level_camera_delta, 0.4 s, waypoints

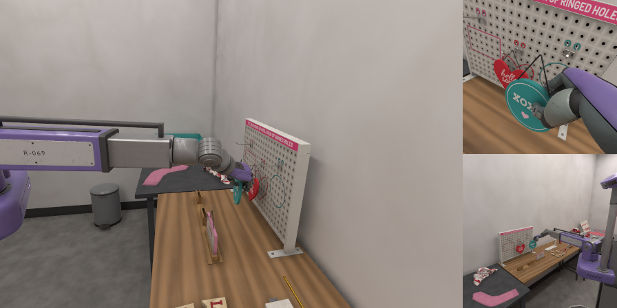R 39 337 747, -4 89 45, 92 -14 37, 4, tips 18 48 119, 22 70 123, 3 63 124, -13 68 119, -27 70 108. Base. Camera 567, 2 29 96, 100 -6 0

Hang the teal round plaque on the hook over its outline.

R542485483500499500496t501510495i501497499m501494498l500499500 B500500500
